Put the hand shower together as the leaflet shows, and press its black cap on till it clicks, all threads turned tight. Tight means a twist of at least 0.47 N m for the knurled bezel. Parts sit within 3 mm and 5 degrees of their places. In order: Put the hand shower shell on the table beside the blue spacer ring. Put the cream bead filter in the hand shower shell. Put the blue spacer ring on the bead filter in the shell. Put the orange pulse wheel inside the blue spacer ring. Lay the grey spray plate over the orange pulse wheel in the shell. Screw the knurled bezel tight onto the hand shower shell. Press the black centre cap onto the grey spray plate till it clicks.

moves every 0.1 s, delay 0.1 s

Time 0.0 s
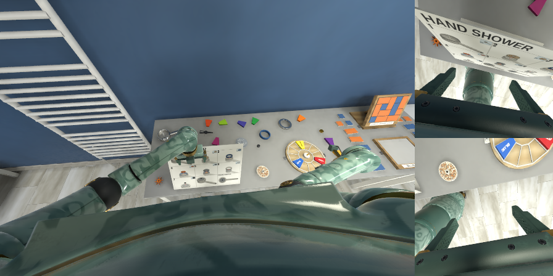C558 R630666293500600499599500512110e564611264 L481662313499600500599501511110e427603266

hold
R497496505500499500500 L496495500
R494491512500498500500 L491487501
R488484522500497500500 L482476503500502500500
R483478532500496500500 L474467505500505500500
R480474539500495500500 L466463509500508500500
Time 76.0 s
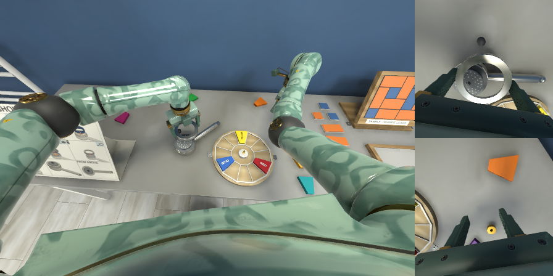C558 R584626369494600505559500581060e556581302 L477626336500600501587499550102e418556297

B493511524
B497504510
hold
hold
hold
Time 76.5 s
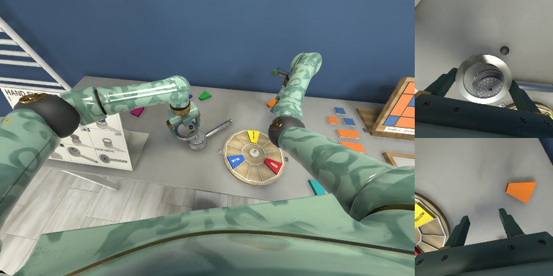C558 R584626369494600505559500581060e555581302 L477626336500600501587500550102e417556296

hold
hold
hold
hold
hold
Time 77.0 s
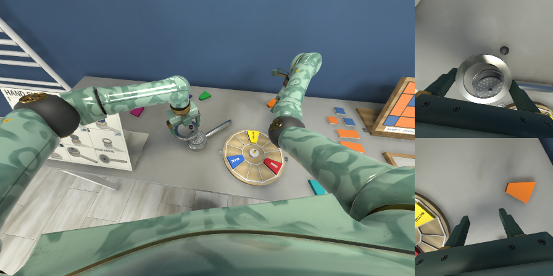C558 R584626369494600505559500581060e555581302 L477626336500600501587500550102e418556297

R498499499500499500500 L501499499
R490500497501494501500 L507499496500498500500
R480500495501489501500 L515499492500495500500
R472500494501485502500 L521500488500493500500
R468500493501482502500 L523502487500492500500
R466501493501481503500 L518504490499494500500
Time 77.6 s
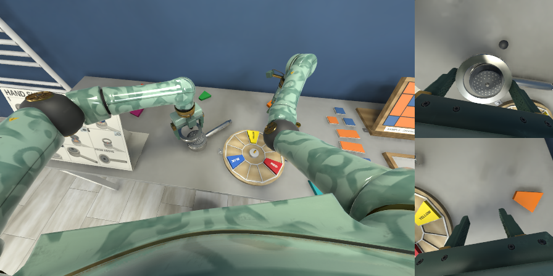C558 R575626367491599505545500590060e549584299 L484627332500600501583500556102e422556298

R466501492501481503500 L510505494499496500500
R467500492500482502500 L504503497
R466500492500481502500
R466500492500481503500e489504493
R467500492500481503500
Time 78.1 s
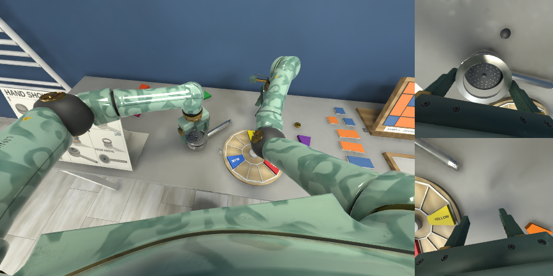C558 R557627363485599502511500599060e541586295 L488628330500600500580500560102e425557298

R467500492500482503500
R467500492500482503500
R467501492499481503500
R467501492499481503500
R467502491499481503500
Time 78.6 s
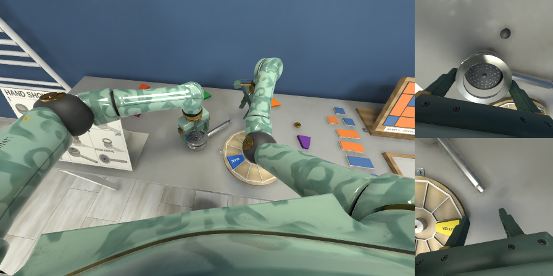C558 R540627359481598495478500597060e535587292 L488628330500600500580500560102e425557298

R468504491499481503500e495502496
R470509492499482502500e501503497
R474513493499483502500e503503498
R482513495499487502500e503502500
R491511497499491502500e504502501
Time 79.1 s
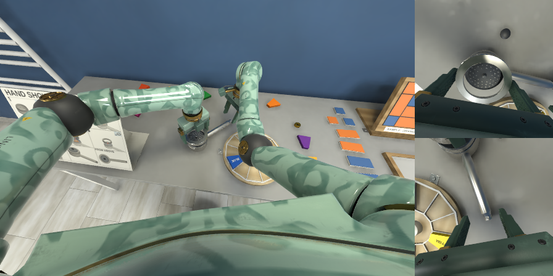C558 R526631356480597488450500587060e533587291 L488628330500600500580500560102e425557298

R497507499500495501500e503501501
hold
hold
hold
hold
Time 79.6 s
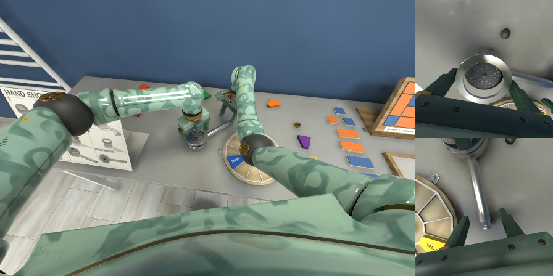C558 R523634355479597485442500582060e535588291 L488628330500600500580500560102e425557298

hold
R501499499
hold
R501499500
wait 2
R501506499
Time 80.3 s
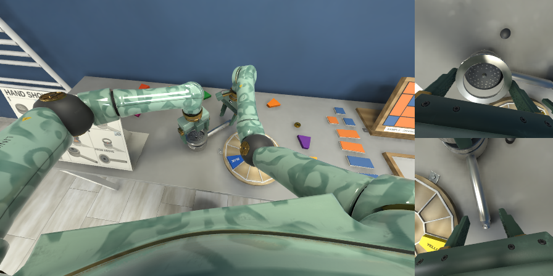C558 R524634355479597485442500582060e535588291 L488628330500600500580500560102e425557298

R501513499500501500500
R500519498
R500519499e503503499
R500516499e506503500
R501510500500501500500e505502500
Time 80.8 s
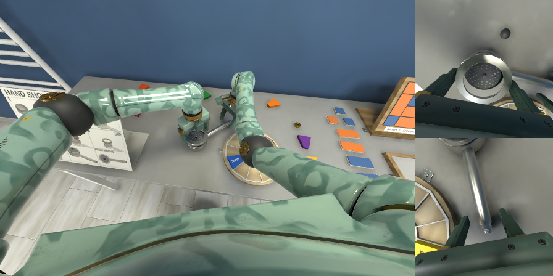C558 R524641355479597485443500582060e535588291 L488628330500600500580500560102e425557298

R500505499e502501500
hold
hold
R500499500500500500460
hold
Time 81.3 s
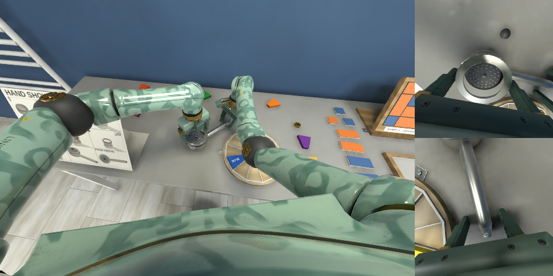C558 R524644355479597485444500583060e536589291 L488628330500600500580500560102e425557298

hold
hold
hold
R500499499500500500493
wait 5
R499499499
hold
hold
hold
L500506500
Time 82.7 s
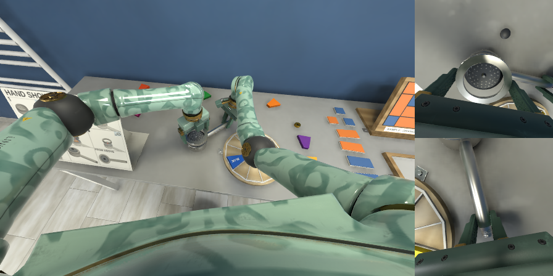C558 R524644355479597485444500583025e536589291 L488628330500600500580500560102e425557298

L500512500
L500514500
L500511500
L500509500
L500507499
